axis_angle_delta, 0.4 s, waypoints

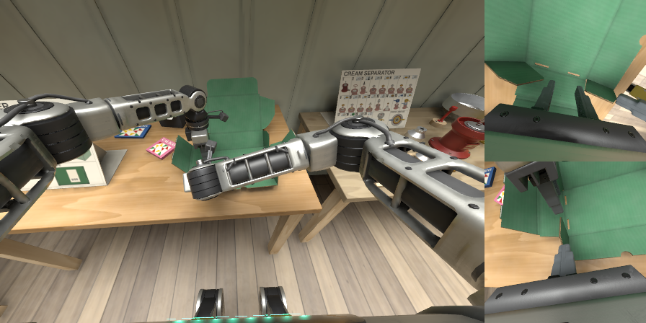R 423 101 84, 59 18 -79, 18 -98 -9, 0. L 538 121 79, -7 -1 -100, -98 -17 7, 40. Base. Head -2 48. Camera 118 -2 509, 66 -2 -75, -3 -100 0

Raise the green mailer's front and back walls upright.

right position: 1.6 0.2 0.1; rotation: 0.18 -0.77 -0.61 1.3
left position: 0.4 0.0 -0.2; rotation: 0.28 -0.95 0.11 0.2
head: -0.1 0.0
